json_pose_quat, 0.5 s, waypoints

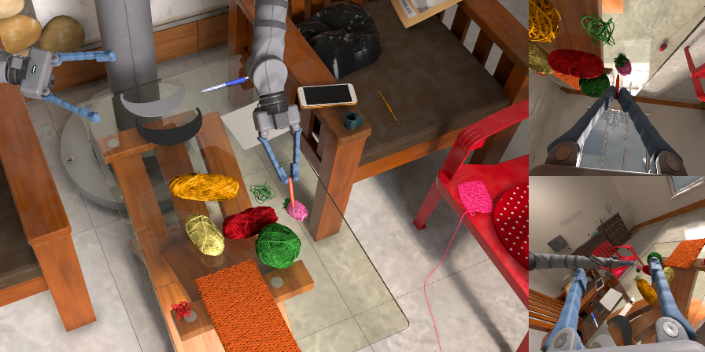R 454 -257 331, 68 73 -7, 66 -65 -39, 124. L 727 49 105, 72 -20 -67, 27 96 0, 6. Camera 1523 -622 1465, -48 37 -80, 56 83 4
{"right": {"position": [0.454, -0.257, 0.331], "rotation": [0.392, -0.715, -0.153, -0.558], "gripper": 0.124}, "left": {"position": [0.727, 0.049, 0.105], "rotation": [0.404, 0.123, 0.905, -0.055], "gripper": 0.006}}

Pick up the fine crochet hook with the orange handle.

{"left": {"position": [0.726, 0.060, 0.100], "rotation": [0.440, 0.115, 0.889, -0.055], "gripper": 0.000}}
